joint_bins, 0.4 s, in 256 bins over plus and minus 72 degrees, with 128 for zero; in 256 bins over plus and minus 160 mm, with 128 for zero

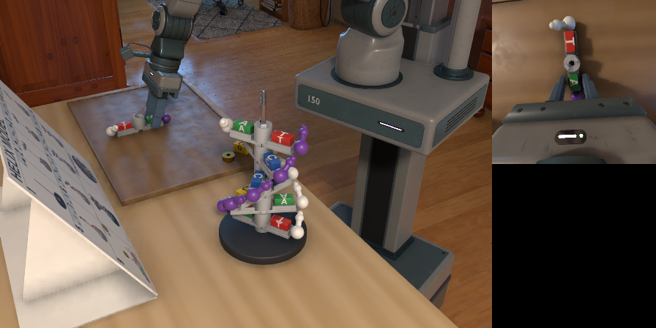R joints 17 41 -32 119 77 27 -90, 443 -322 27, 28 -10 -95, -35 -94 0, 33. Torso joints 489. Camera 1116 574 598, -63 -57 -54, -67 75 -1

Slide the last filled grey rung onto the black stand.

129 128 129 128 131 127 125 76 128
